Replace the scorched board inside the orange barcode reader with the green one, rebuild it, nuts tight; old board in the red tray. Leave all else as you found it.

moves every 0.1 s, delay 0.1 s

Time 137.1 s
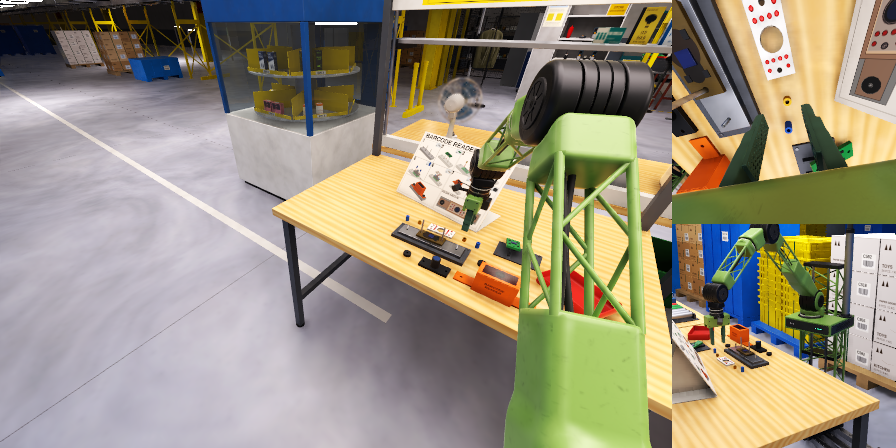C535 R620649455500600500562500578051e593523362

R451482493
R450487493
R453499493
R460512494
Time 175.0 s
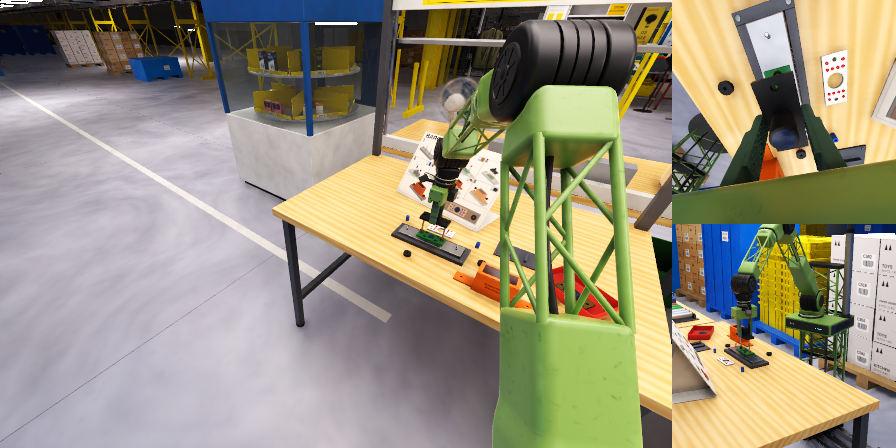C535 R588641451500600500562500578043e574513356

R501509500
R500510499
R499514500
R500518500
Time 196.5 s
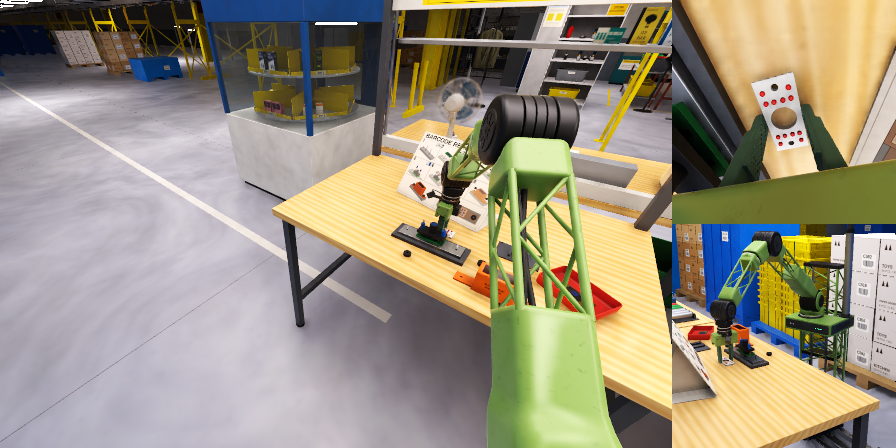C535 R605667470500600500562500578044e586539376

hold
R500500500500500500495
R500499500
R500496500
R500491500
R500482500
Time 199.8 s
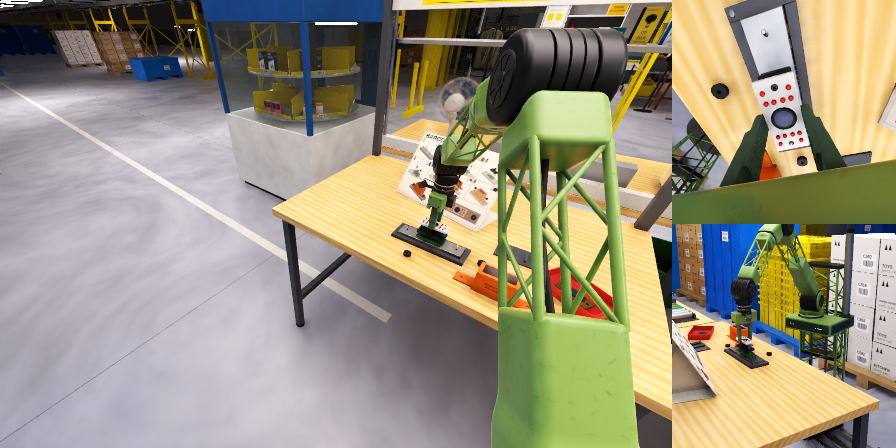C535 R588646451500600500562500578043e575515358

hold
hold
R500501500500500500511
hold
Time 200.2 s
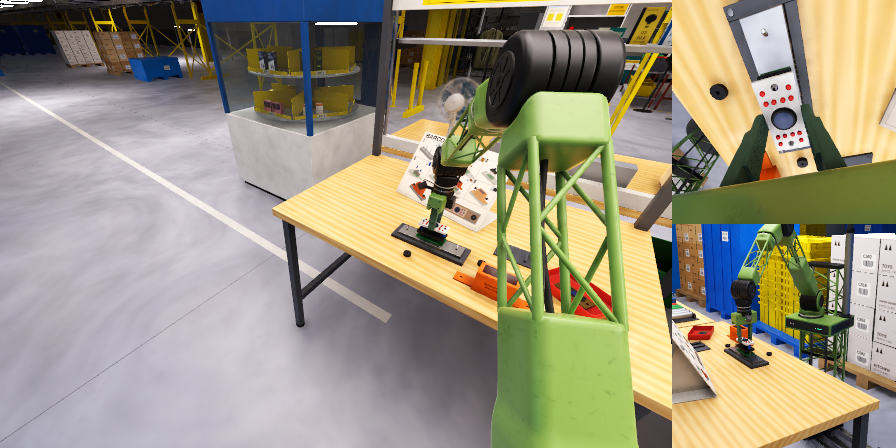C535 R588647451500600500562500578043e575516358

hold
hold
R500496500
R500492500
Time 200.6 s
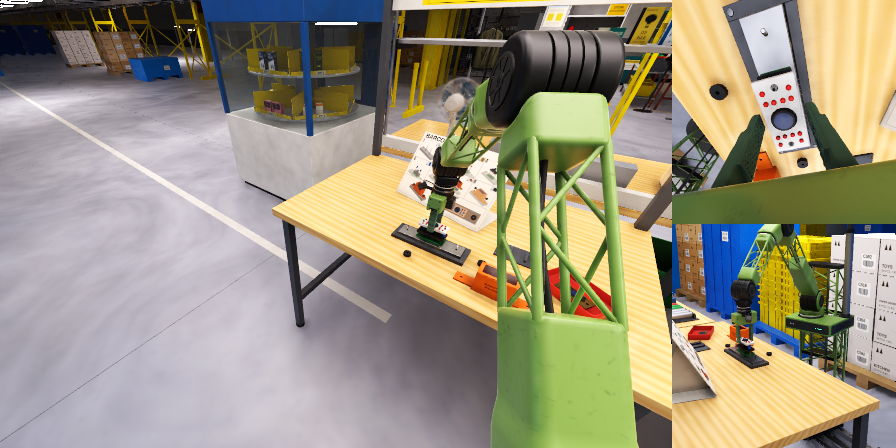C535 R588647451500600500562500578054e575516359

R500484499
R501474498
R506472489500500500518
R514478474
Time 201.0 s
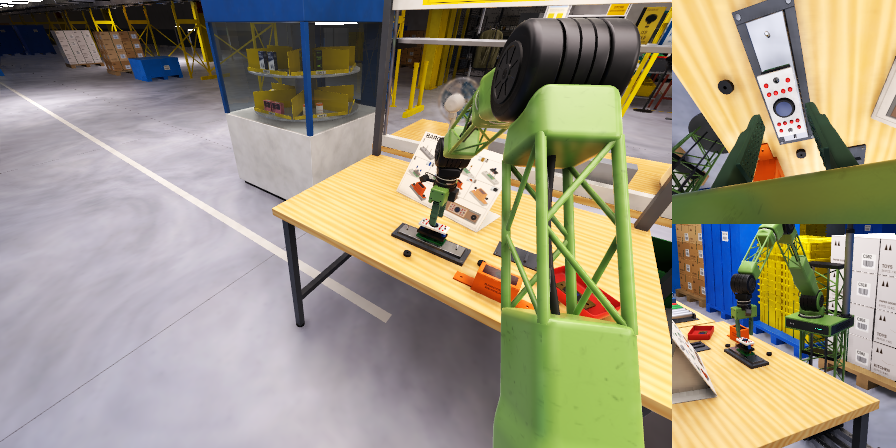C535 R589639450500600500562500578054e575513355

R521489463
R524499458
R525507456
R525508455
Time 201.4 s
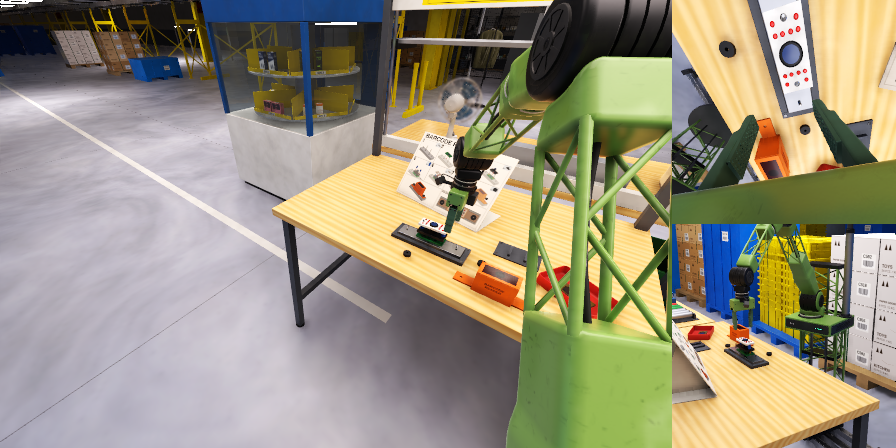C535 R598635434500600500562500578072e578503344

R525507454
R525507454
R525508455
R525508456
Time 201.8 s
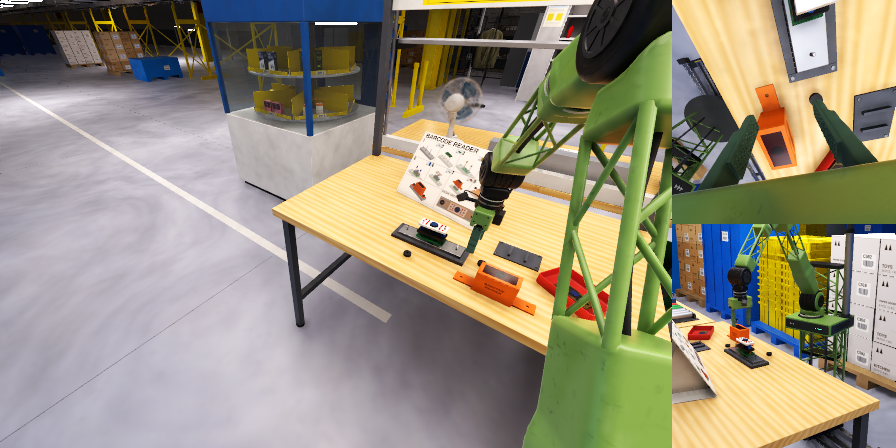C535 R609639413500600501562500578072e584497334

R523507460
R520506465
R514505474
R509502485
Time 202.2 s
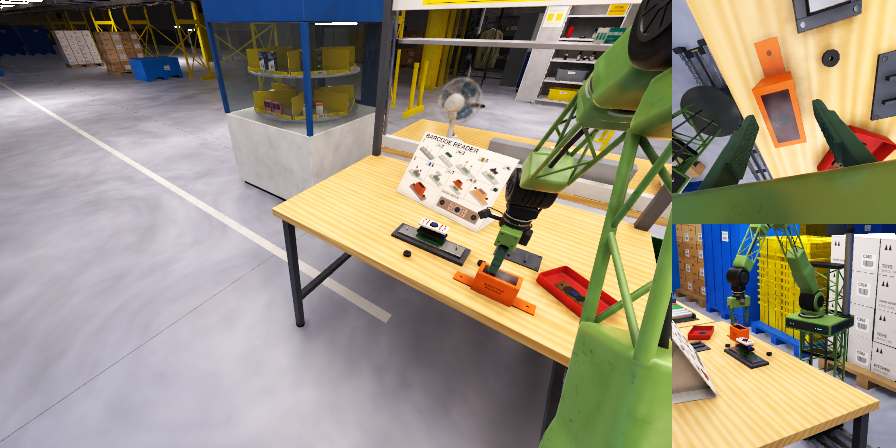C535 R618642397500600500562500578072e590493325

R504501492
R502501496
hold
R501500500
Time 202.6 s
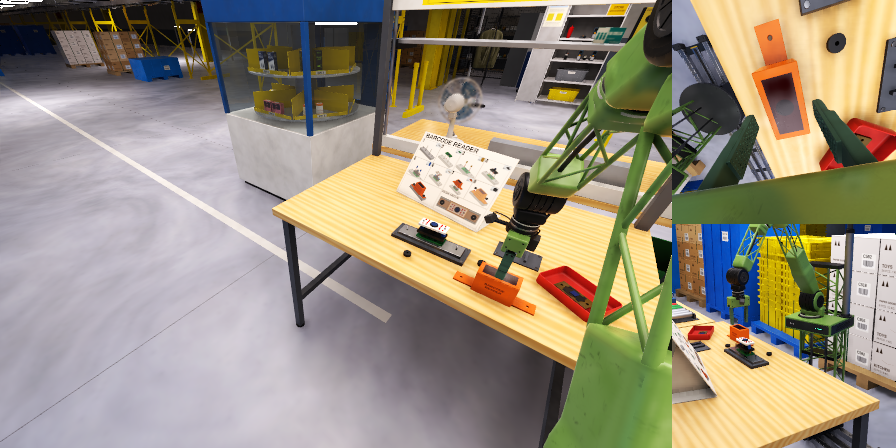C535 R620642393500600500562500578072e592492323

hold
hold
hold
R500505500
R501512500
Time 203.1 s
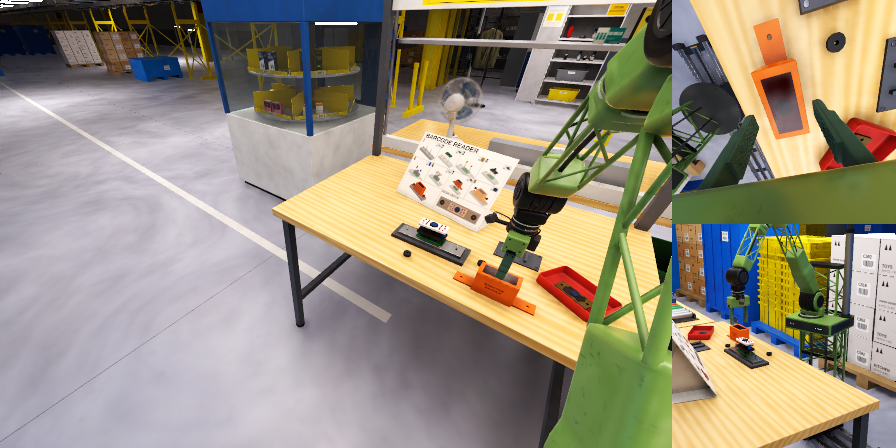C535 R620642393500600500562500578072e592492323

R501520501
R500524500
R500521500
R500514500
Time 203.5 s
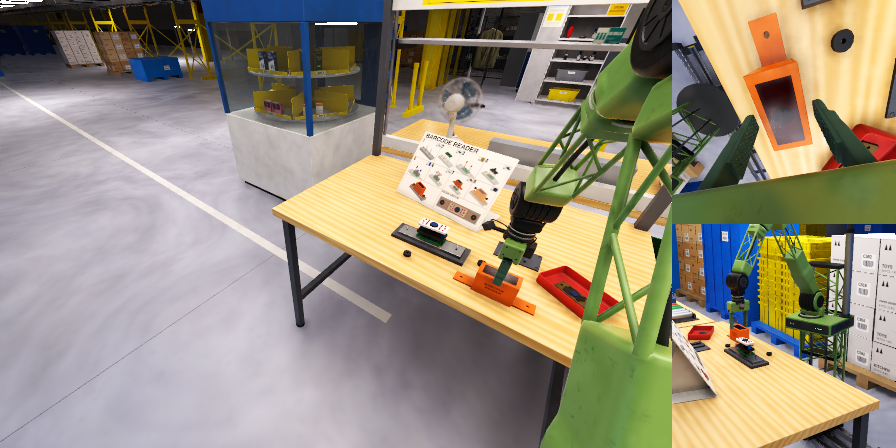C535 R620650393500600500562500578072e594495328

R500506500
hold
hold
R500500500500500500480
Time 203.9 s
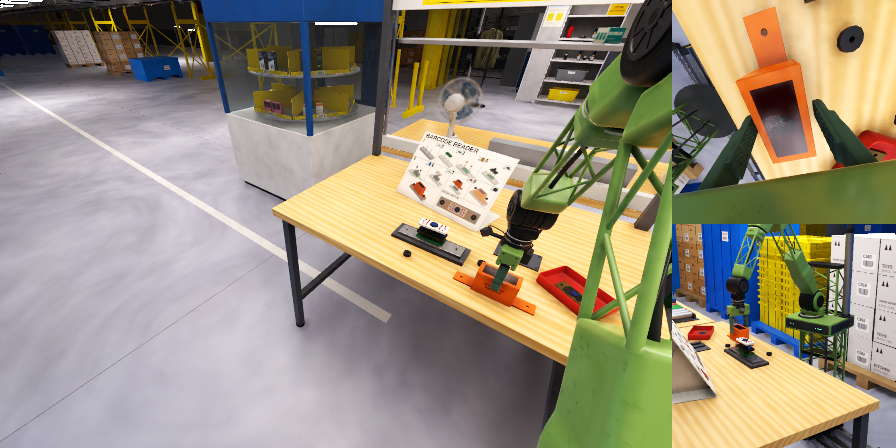C535 R621654393500600500562500578072e595497330

hold
hold
hold
hold
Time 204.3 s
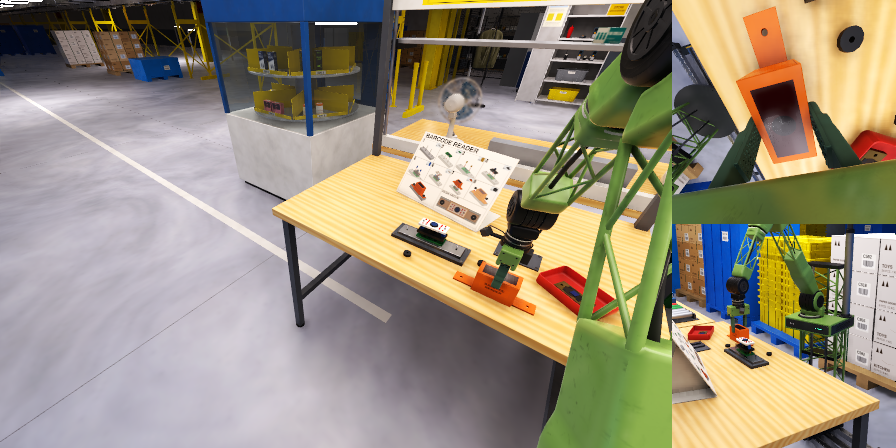C535 R621654393500600500562500578058e595497330

R500500500500500500492
R500497500
R500492500
R500484500
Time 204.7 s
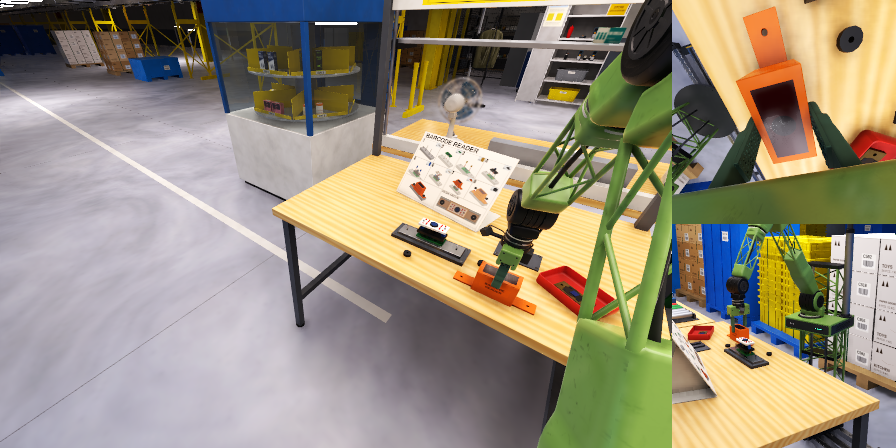C535 R620653393500600500562500578058e595497330

R500474500
R498464503
R494459509
R489462520
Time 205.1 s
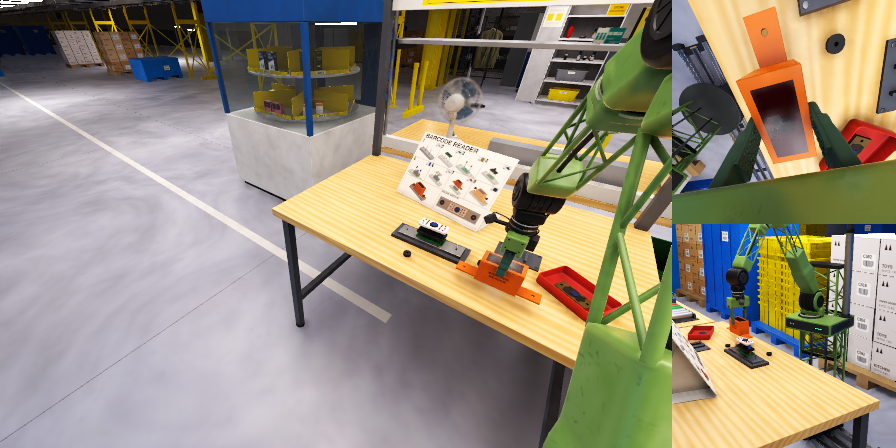C535 R620641394500600500562500578058e592492324

R483470531
R478476538
R476478540
R476479541
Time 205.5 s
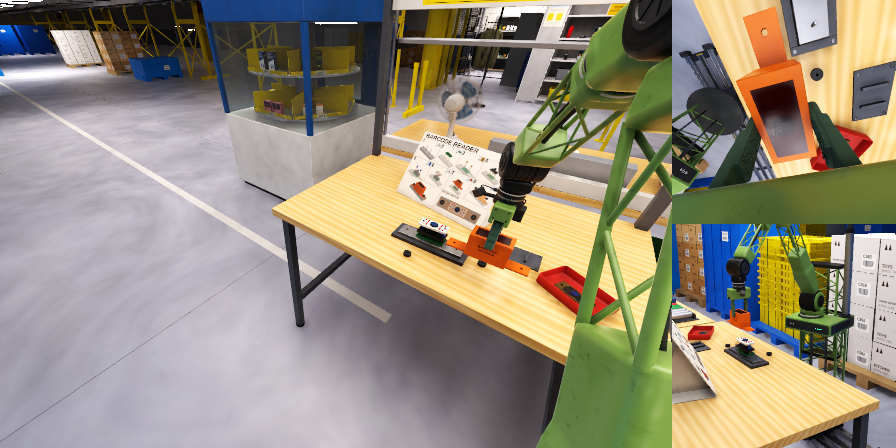C535 R612628408500600500562500578058e586490323

R477480542
R477480542
R477479542
R476480542
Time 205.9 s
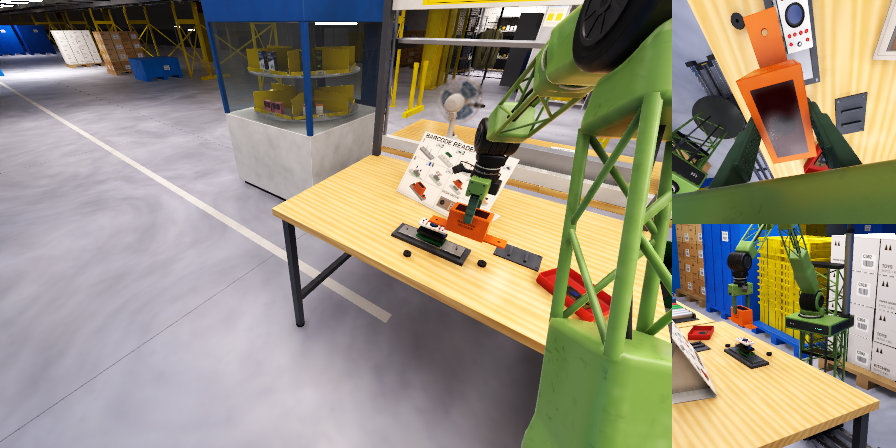C535 R602618427500600500562500578058e580494330

R477481541
R477485540
R478495538
R483511529
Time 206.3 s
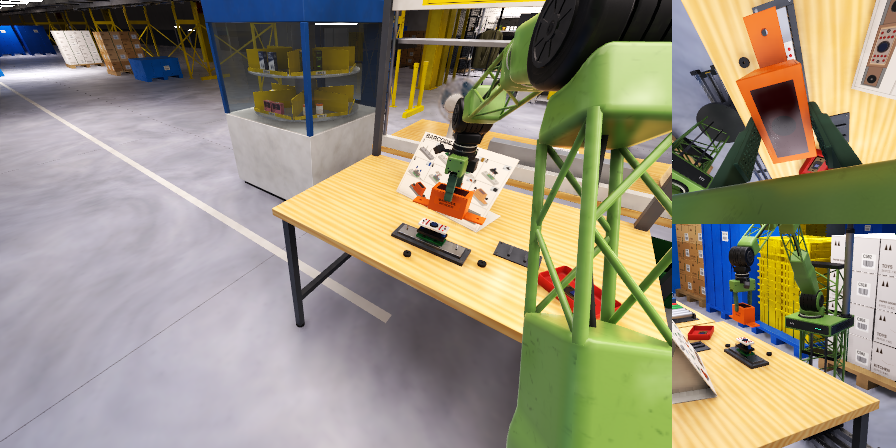C535 R591611445500600500562500578058e575500340

R492527515
R498536504
R500539501
R500537500
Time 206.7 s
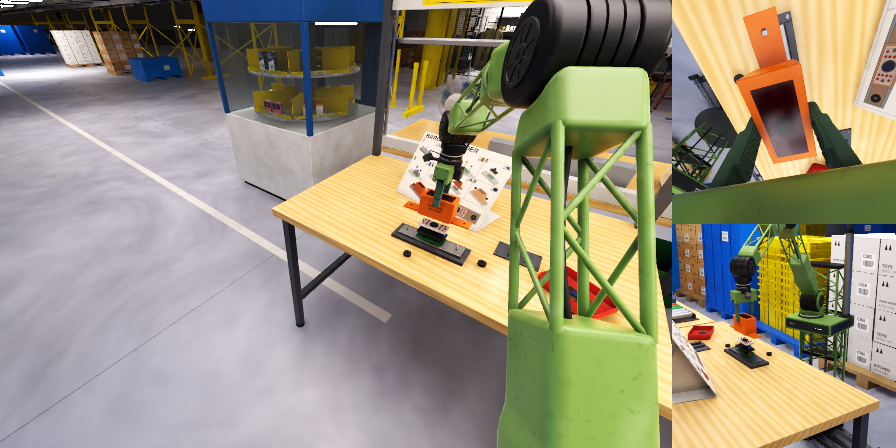C535 R588624451500600500562500578058e573506348

R500535499
R500527499
R500516499
R500508500
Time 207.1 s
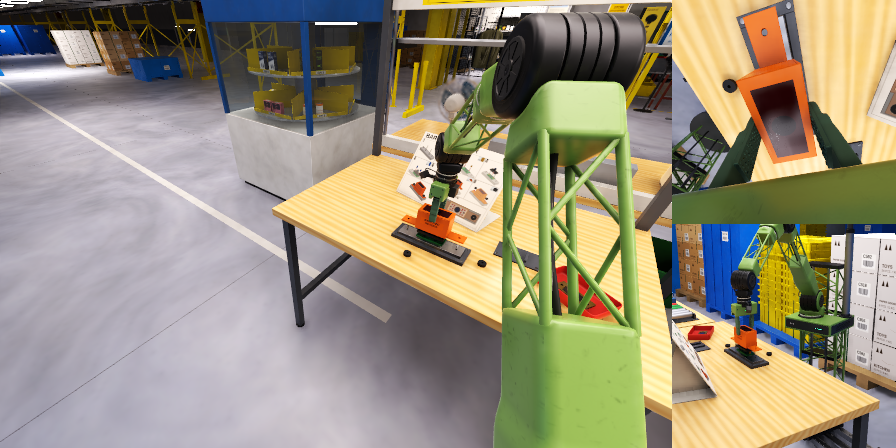C535 R588638451500600500562500578058e574511354

R500503500
R500501500
R500500500
hold
hold
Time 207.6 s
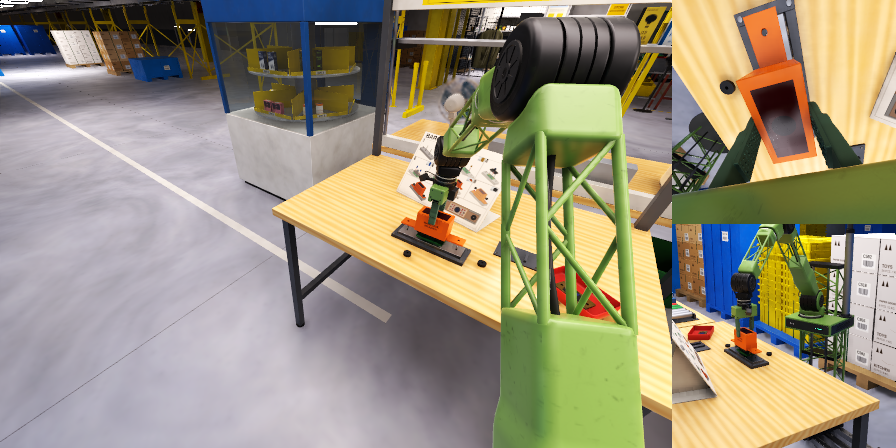C535 R588639451500600500562500578058e574512355

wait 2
R501503500
R501506500
R501508500
R500508500
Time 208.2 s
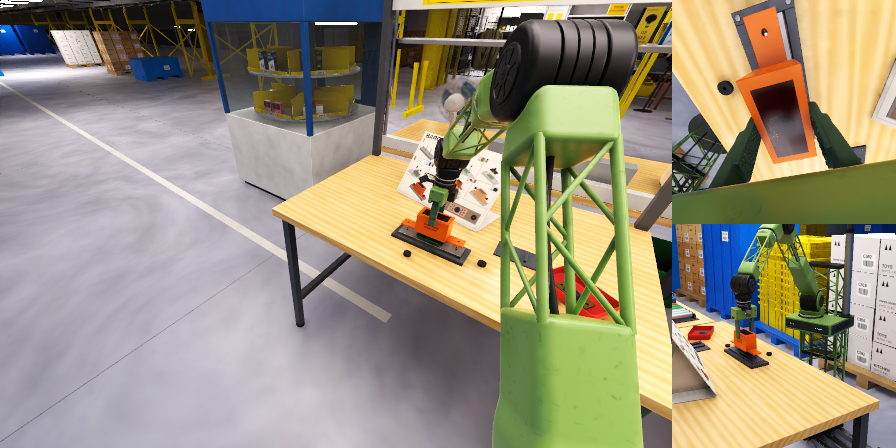C535 R588641451500600500562500578058e574513356

R500509500
R500509500
R500509499
R500509500
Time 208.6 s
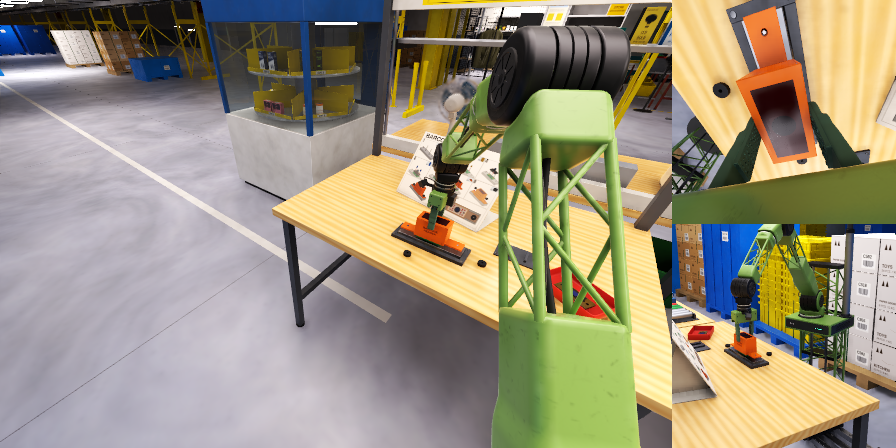C535 R588645451500600500562500578058e575515357

R500507500
R500504500
R500501500
hold
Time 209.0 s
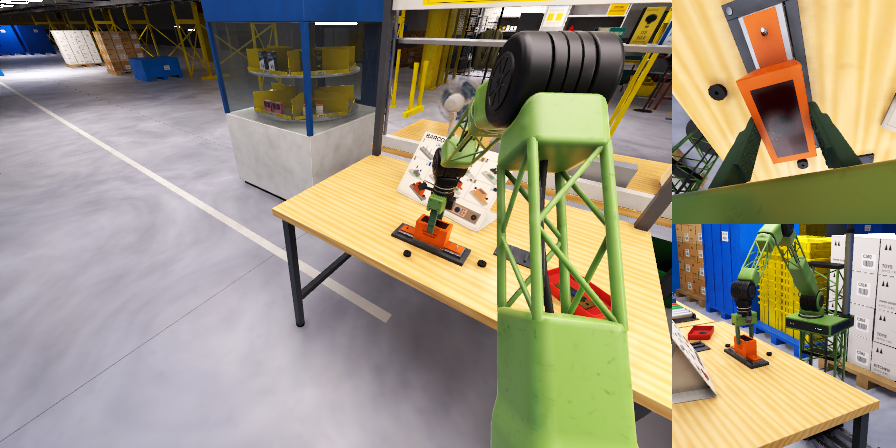C535 R588648451500600500562500578058e575516359

hold
R500501500500500500514
hold
hold
hold
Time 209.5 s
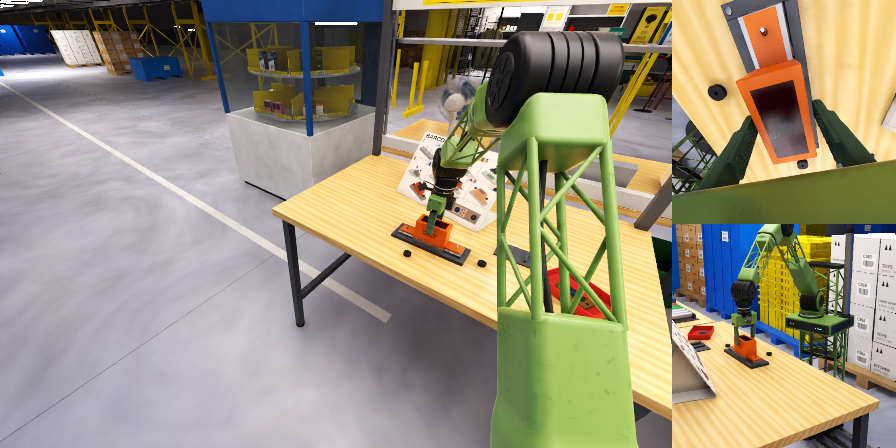C535 R588648451500600500562500578072e575516359

R500497500
R500492500
R500482500
R500472500
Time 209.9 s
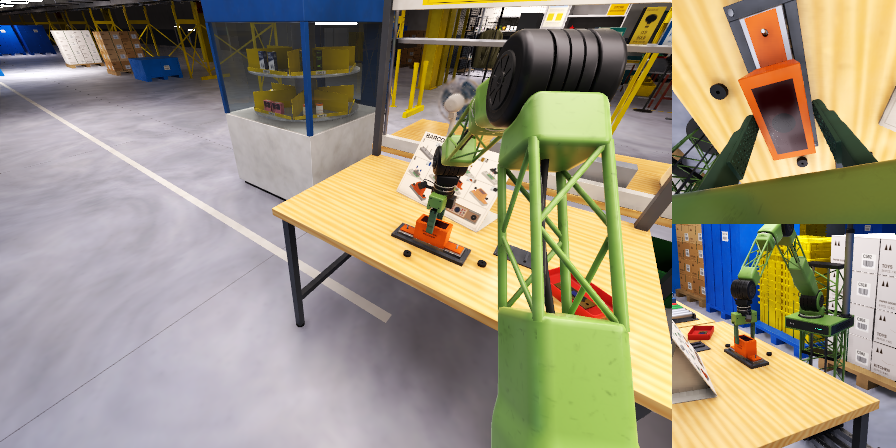C535 R588646451500600500562500578072e575515358

R496465497500499500464
R490462493500498500500
R479475487500496499500
R468500480499493500500
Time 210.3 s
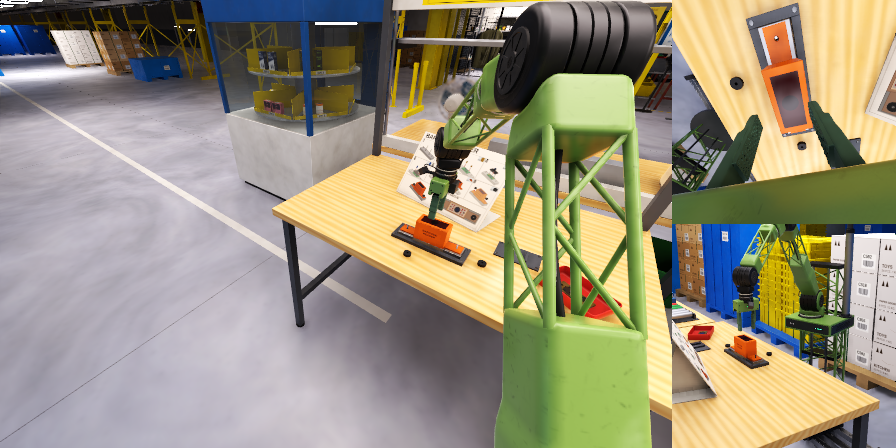C535 R585631449500600501560499580054e573509352

R462520476499491500500
R462527475500491500500
R467530478500493500500
R477536485500495500500
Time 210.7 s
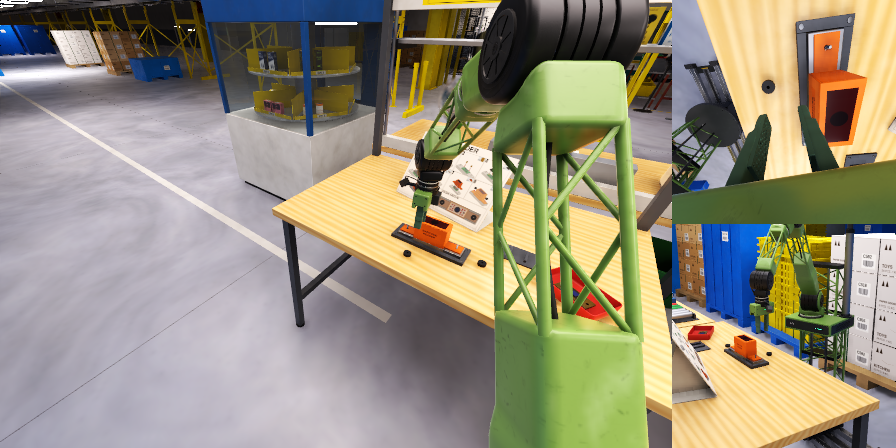C535 R569639439501600500550499587036e565505348

R487540492
R495538496500499500500
R499530499
R500518500
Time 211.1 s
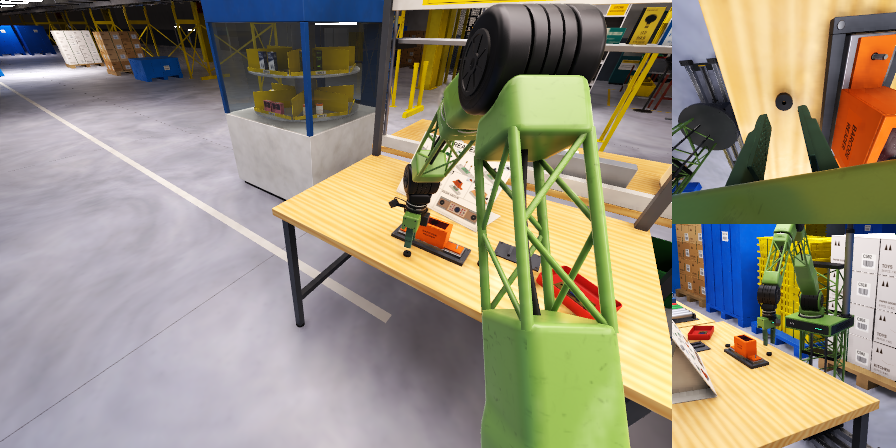C535 R564656435501600500547499588036e561509353

R500509499
R501505500
R501503500
hold
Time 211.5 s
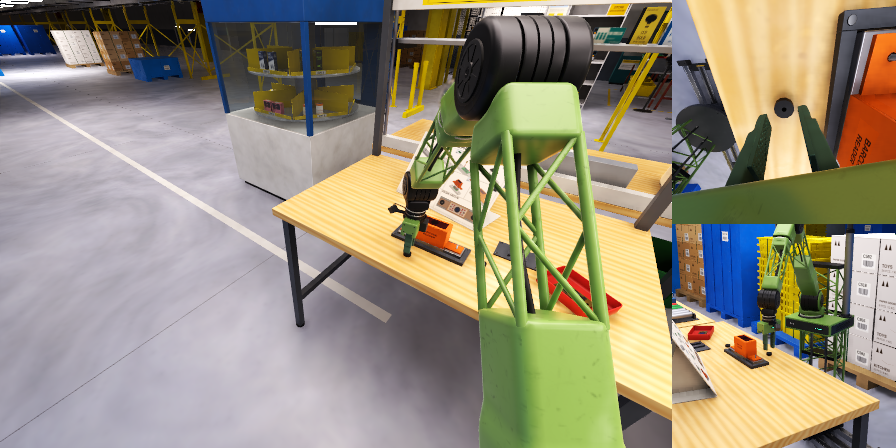C535 R564660435501600500547499588036e561512356

hold
hold
R500503500
R500508500
R500514500500500501500
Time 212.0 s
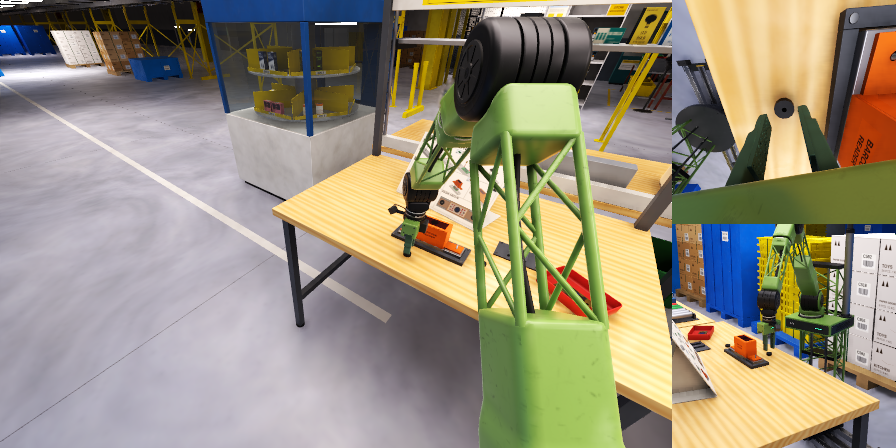C535 R564661435501600500547499588036e561512356

R500517500
R500514500
R499509500499500500464
R500504500
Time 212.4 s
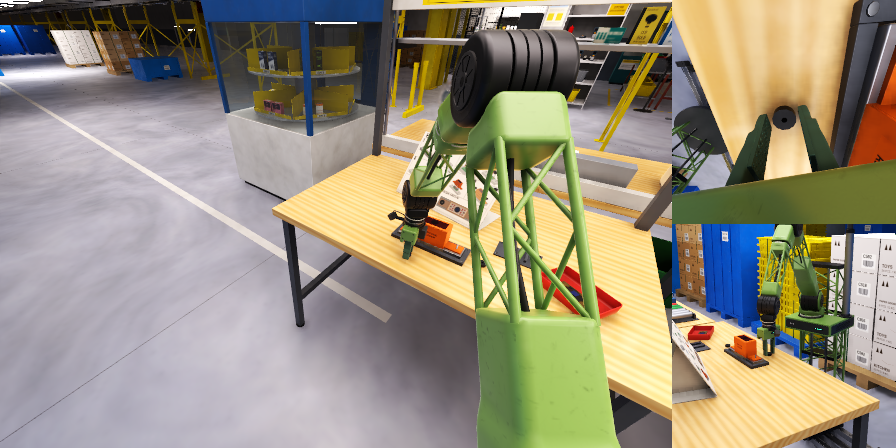C535 R564667435500600500547500588036e562516359

hold
hold
hold
hold
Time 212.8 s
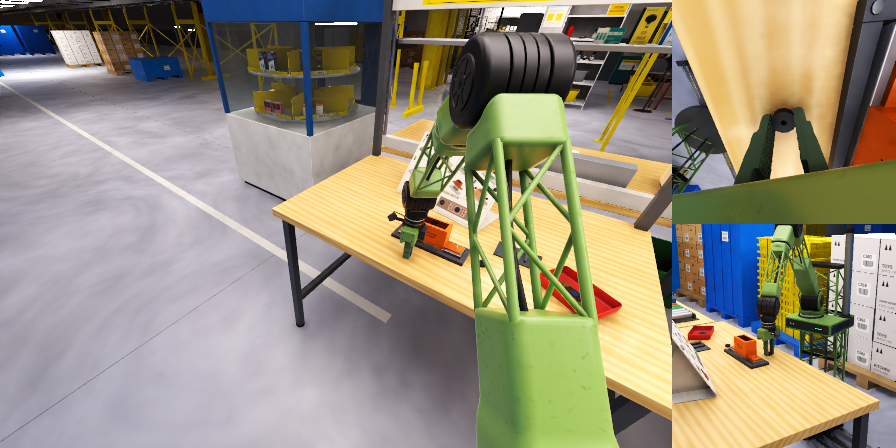C535 R564668435500600499547501588025e562516360

R500499500
R500495500
R500489500
R500480500
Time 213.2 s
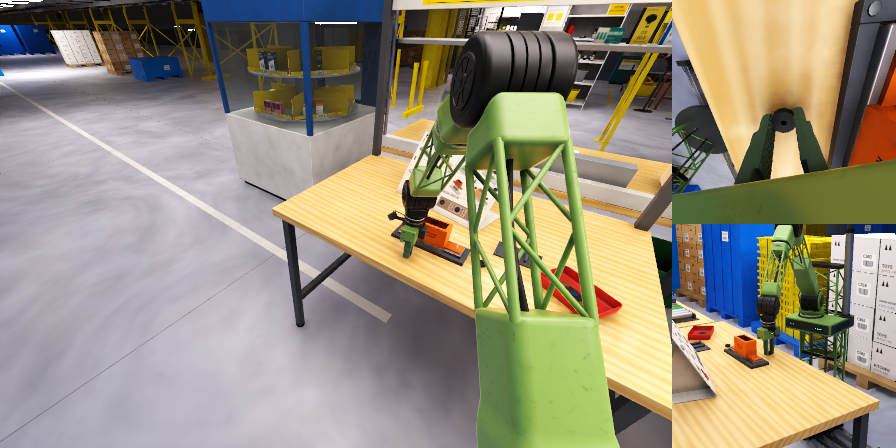C535 R564666435500600499547501588025e562516360

R500471501500498500500
R501464505500491500500
R502462510500483500500
R503473517500473500500
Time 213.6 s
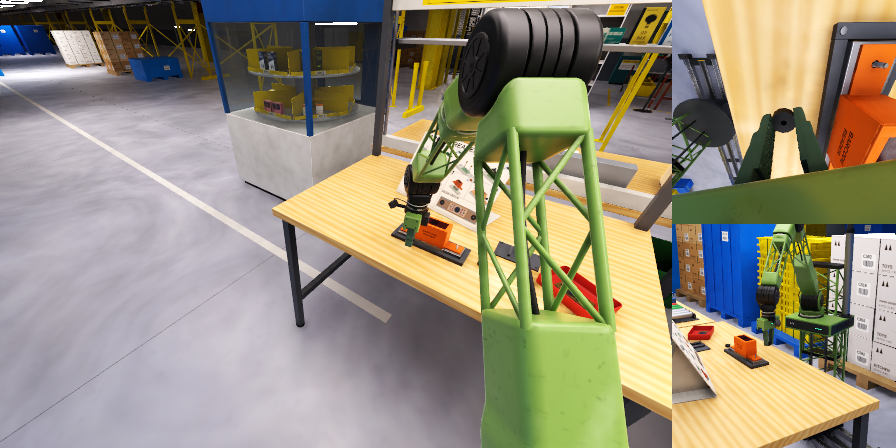C535 R564653437500600500538500593025e562510354

R504485522500464500500
R504491525500461500500
R504492524500460500500
R504493524500460500500
